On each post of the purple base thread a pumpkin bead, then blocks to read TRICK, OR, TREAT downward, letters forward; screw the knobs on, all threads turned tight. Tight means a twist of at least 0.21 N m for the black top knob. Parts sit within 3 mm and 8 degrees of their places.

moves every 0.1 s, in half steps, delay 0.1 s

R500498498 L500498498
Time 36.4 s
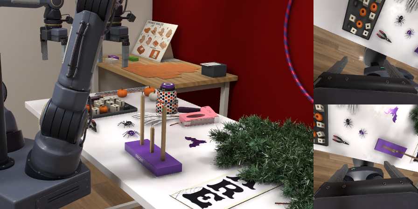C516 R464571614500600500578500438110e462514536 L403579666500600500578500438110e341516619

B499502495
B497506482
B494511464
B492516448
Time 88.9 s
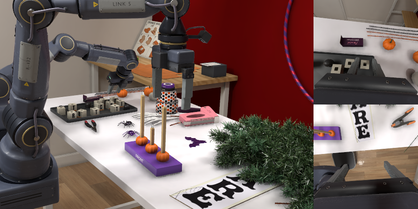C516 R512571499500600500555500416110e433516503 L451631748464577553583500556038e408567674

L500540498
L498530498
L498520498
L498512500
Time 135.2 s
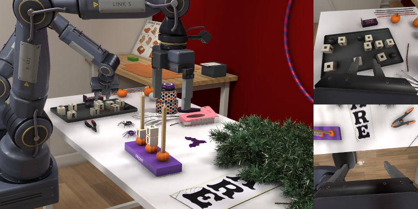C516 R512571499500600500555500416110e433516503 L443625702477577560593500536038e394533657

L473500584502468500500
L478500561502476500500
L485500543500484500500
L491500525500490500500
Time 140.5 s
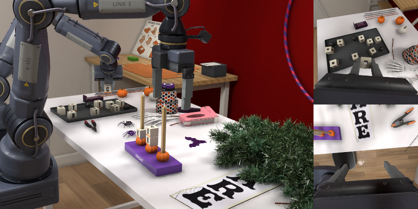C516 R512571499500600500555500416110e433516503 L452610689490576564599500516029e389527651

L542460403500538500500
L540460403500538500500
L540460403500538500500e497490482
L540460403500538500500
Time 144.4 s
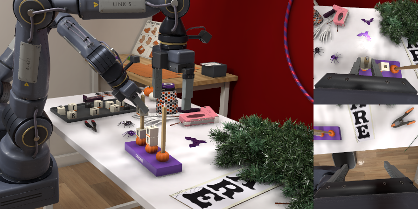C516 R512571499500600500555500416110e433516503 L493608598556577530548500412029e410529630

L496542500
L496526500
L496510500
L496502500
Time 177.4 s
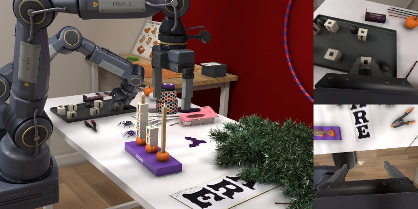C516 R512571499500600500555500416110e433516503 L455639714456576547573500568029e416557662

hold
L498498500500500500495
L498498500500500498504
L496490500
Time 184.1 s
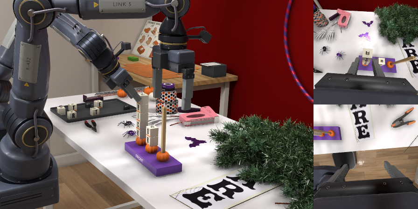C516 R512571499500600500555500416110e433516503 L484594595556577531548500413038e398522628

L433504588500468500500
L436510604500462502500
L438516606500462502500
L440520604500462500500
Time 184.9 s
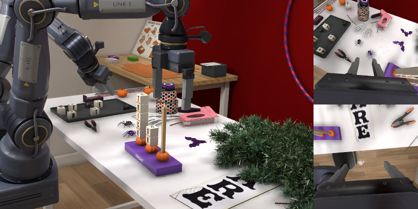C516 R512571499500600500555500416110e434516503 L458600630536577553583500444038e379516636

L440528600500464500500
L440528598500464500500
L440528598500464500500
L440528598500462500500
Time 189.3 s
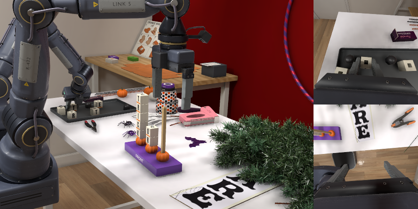C516 R512571499500600500555500416110e433516503 L408639715468576556587500550033e384532661

L498500498500500500495
hold
L500498500500500500495
hold
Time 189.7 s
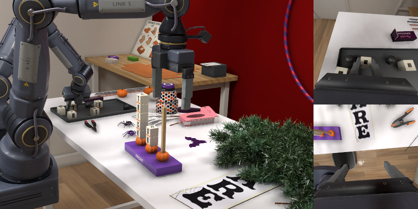C516 R512571499500600500555500416110e433516503 L408639714468576556587500550029e384532661

L498500500500500500495
L498488500500500500504
L498470500
L500444498
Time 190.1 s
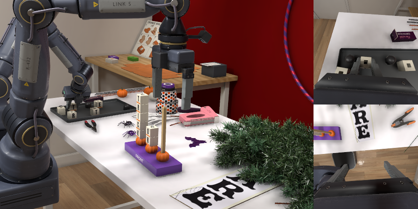C516 R512571500500600500555500416110e433516503 L408638714468576556587500550029e384532661

L504424492500502500500
L517420475500510500500
L537430452500524500500
L552446431500532500500
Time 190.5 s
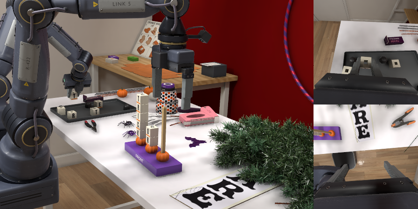C516 R512571499500600500555500416110e433516503 L411624711471577557589500546029e377525655

L561454420500538500500
L561462418500538500500
L565464416500540500500
L563466418500538500500
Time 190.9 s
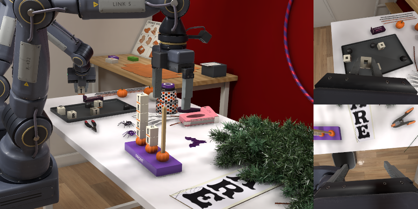C516 R512571499500600500555500416110e433516503 L424614695487576563598500520029e372520648

L563464418500538500500
L563464416500540500500
L563464418500538500500
L565464416500538500500
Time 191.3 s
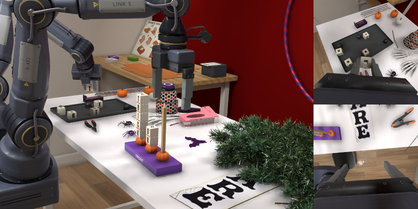C516 R512571499500600500555500416110e433516503 L439607676507576564599500489029e370518643

L563464414498538500500
L563464412498540500500
L563462414500540500500
L563464416500538500500
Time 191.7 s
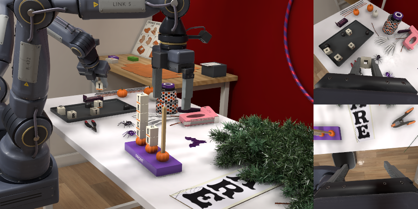C516 R512571499500600500555500416110e433516503 L452599658524577560593501462029e371517640

L563464414500538498500
L561464414500540498500e520502499
L561464412500540500500
L563462412500540500500
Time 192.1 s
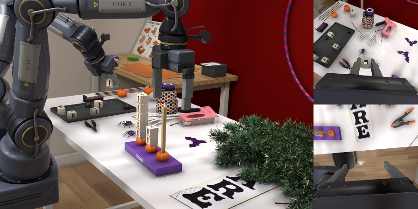C516 R512571499500600500555500416110e434516503 L464593642538576552581500441029e374517639

L561464412498538500500
L561462410498540498500
L563466410500538498500
L561472408500532498500
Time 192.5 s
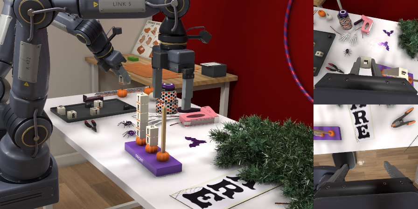C516 R512571499500600500555500416110e433516503 L477585624550577540562500421029e381517637

L560476402500526500500
L556484402500518500500
L554494399
L552500401500504498500e577526447
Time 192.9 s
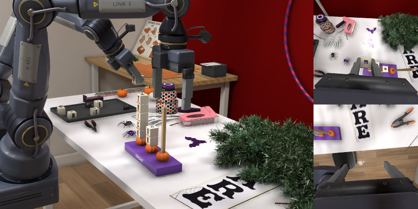C516 R512571499500600500555500416110e433516503 L491582602556577531548500412029e397521630

L552502399e576532439
L552502399e572536431
L550502401e567538422
L548502405
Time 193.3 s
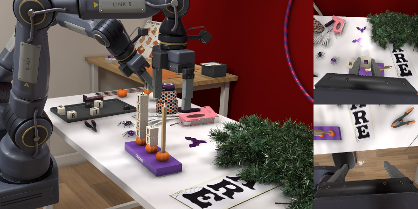C516 R512571499500600500555500416110e433516503 L501582583556577530547500412029e408526620

L543502415
L534502432
L521500453
L510498473
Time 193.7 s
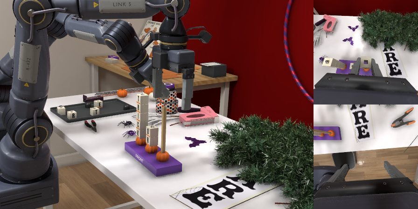C516 R512571499500600500555500416110e433516503 L510583566556577531547500412029e420535602

L503498490
hold
hold
hold
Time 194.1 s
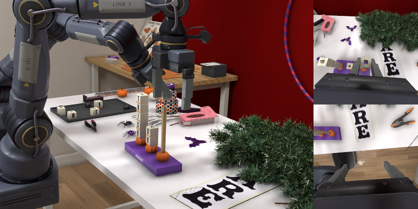C516 R512571499500600500555500416110e433516503 L511583565557577530547500412029e420536601

hold
hold
L494498502
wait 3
L496508500
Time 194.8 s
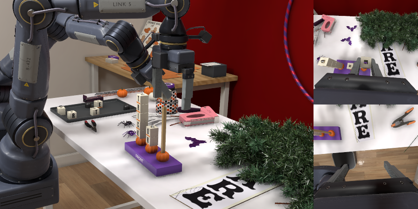C516 R512571499500600500555500416110e433516503 L511583565557577530547500412029e420536601

L494518500
L494526500
L496526500
L498532500
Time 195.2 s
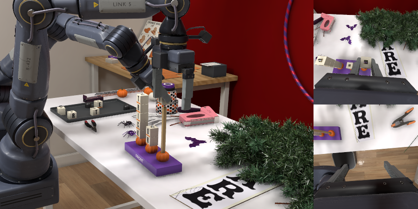C516 R512571499500600500555500416110e433516503 L510587565557577530547500412029e420536601

L498536500
L496554500e514514503
L496570500e518520503
L496580500e520522501
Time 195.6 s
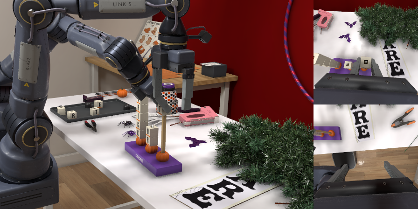C516 R512571499500600500555500416110e433516503 L511596565557577530547500412029e422537602

L494584500
L496582500
L496584500
L496572500
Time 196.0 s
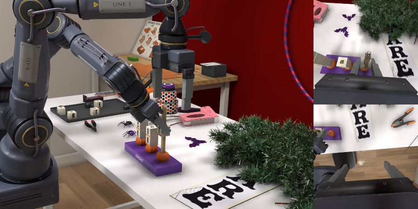C516 R512571499500600500555500416110e433516503 L511614565557576531547500412029e426542601

L494556500
L496536500
L496524500
L496512500
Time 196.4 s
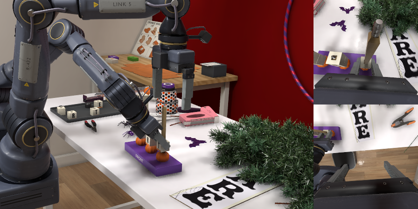C516 R512571499500600500555500416110e433516503 L511625565557577531547500412029e429546599

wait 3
L496498500500500500510
L496498500500500500509
hold
hold
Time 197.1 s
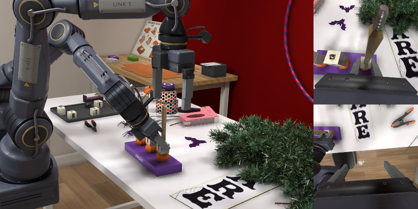C516 R512571499500600500555500416110e433516503 L511626565557577530547500412029e429546599

hold
hold
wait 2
Le511512513
Le522526529
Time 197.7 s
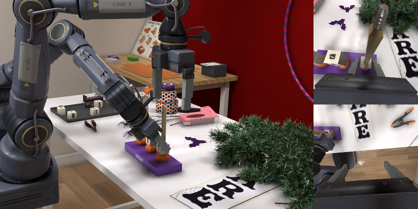C516 R512571499500600500555500416110e433516503 L510626565557577530547500412038e429547600

Le529536540
L498498500e529542540
Le528546538
Le528550536
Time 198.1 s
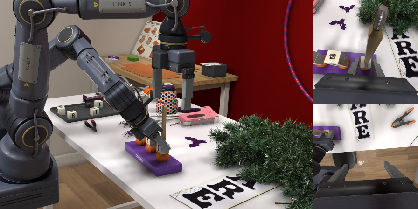C516 R512571499500600500555500416110e433516503 L510626565556577530547500412038e434552606

Le526554534
Le524556529
Le524562527
Le521562521
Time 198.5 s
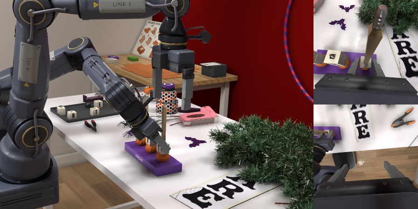C516 R512571499500600500555500416110e433516503 L510626565556577530547500412038e439563613

Le515550515
hold
hold
hold
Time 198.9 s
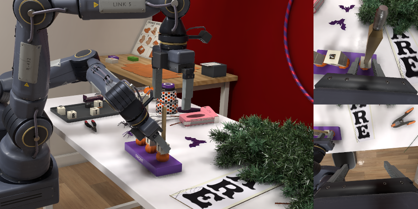C516 R512571499500600500555500416110e433516503 L510626565556577530547500412038e442572617

L479494491
L459490482
L433486478e496486502
L417486491e493484518
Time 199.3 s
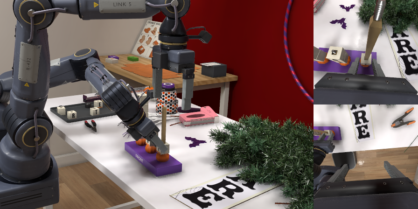C516 R512571499500600500555500416110e433516503 L507625563557577530547500412038e441571616

L420488533e487480551
L430494574e479480583
L440498600500500502500e472484604
L442500604e464486604
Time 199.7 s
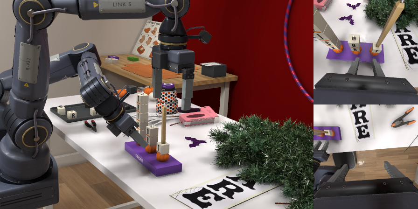C516 R512571499500600500555500416110e433516503 L490623571557576530547500412038e437566631

L440500606e456486605
L442500604500502500500e448486601
L442498606e438486602
L440500606e428486601
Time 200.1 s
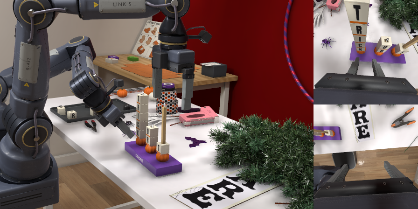C516 R512571499500600500555500416110e433515503 L479623592558576529545500411038e427563653

L438500600e423490589
L436500602500500502500e409490592
L434500596e401492584
L432502596500502500500e389492579
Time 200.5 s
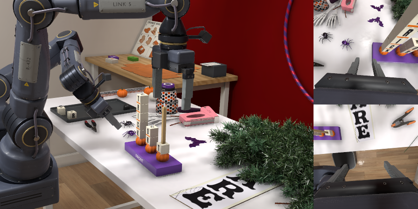C516 R512571499500600500555500416110e433516503 L468623610557577529545500411038e414562667

L430502594e376492572
L429502592e364494562
L428502593e349498553
L426502595502502500500e334502540
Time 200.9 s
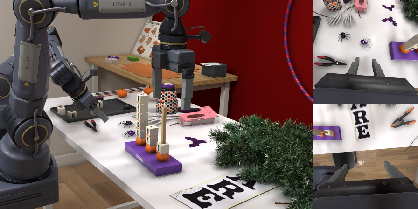C516 R512571499500600500555500416110e434516503 L452624631558577528544499410038e380560684

L428502593e325504523
L428504593e318512505
L428502593500500500500e313518485
L428502593e320526467
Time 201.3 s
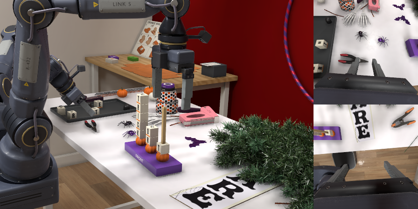C516 R512571499500600500555500416110e434516503 L440624648558576528543500410038e353561687

L428502595500500500500e329530448
L428502595e346534435
L428502593500502500500e367536428
L426502595e385538425
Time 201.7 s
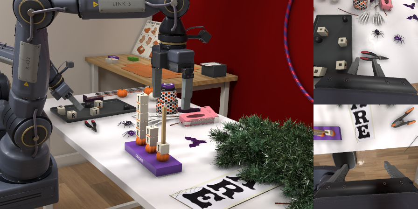C516 R512571500500600500555500416110e434516503 L425624667559577527542500409038e319567678

L429502592e410536431
L429502590e428538438
L435502584e445538451
L442502574502502500500e462532462
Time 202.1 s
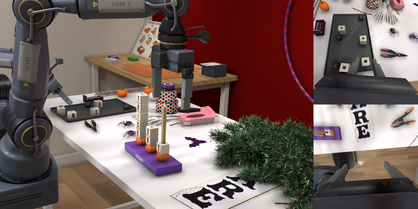C516 R511571499500600500555500416110e434516503 L411625686559577526541499409038e299575664

L457502553e476524475
L474500534e485516487
L487498517e496510496
L494500504500500502500
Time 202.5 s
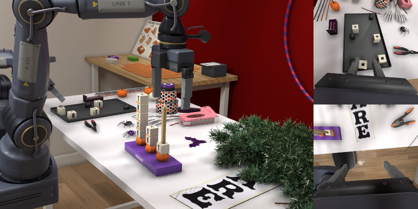C516 R511571500500600500555500416110e434516503 L401625698559576526540500408038e292581658

hold
L500500498
hold
hold
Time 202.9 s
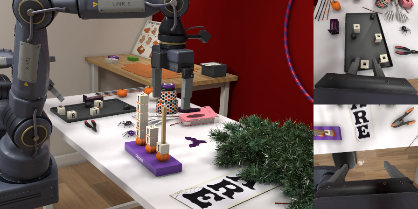C516 R511571500500600500555500416110e434516503 L401626698559577526540500408038e292581658

L502498498
L504498498
hold
hold
hold
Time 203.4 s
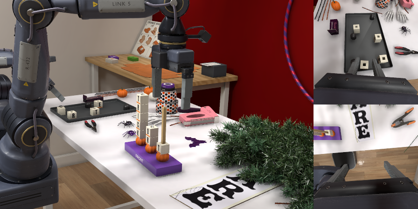C516 R511571500500600500555500416110e434516503 L402625698559577526540500409038e293580658

L500512500
L500526500500498500500
L502534500
L502534498
L500532498
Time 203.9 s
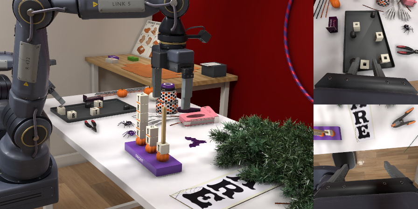C516 R511571500500600500555500416110e434516503 L402630698558577526541500409038e293581659

L498526498
L498522498
L500516500e496518502
L500508500e498514502
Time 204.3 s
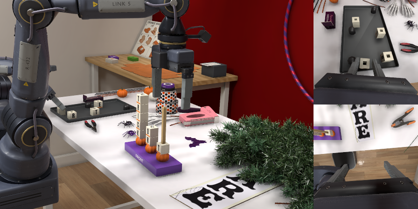C516 R511571500500600500555500416110e434516503 L402636698558577526541500409038e293585660

hold
hold
hold
L500500498500498500495
hold
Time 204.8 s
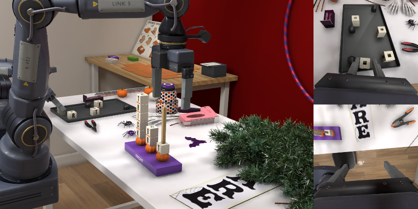C516 R511571500500600500555500416110e434515503 L402637698558577527542500409038e293586660

L500498500500500500495
L498498500
L498498500500500500495
hold
